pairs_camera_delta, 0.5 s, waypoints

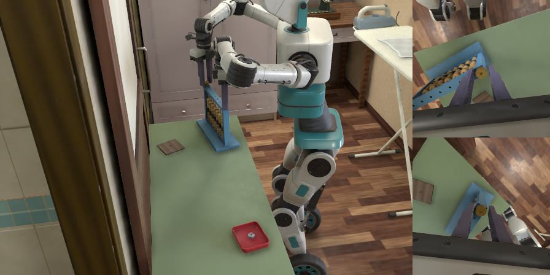R -1 -253 2051, 5 85 52, 74 -39 55, 33. L 77 -134 1854, 5 85 53, -3 53 -85, 33. Base. Camera 1081, -5 -85 -53

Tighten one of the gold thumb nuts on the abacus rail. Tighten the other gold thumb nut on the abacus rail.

R: position x=+0 y=+1 z=+0 rotation rx=-3.3 ry=-49.4 rz=-30.7 | L: position x=+0 y=+0 z=+0 rotation rx=-3.1 ry=-49.6 rz=-30.8 | base forward=+0 left=+0 turn_left=+0.0
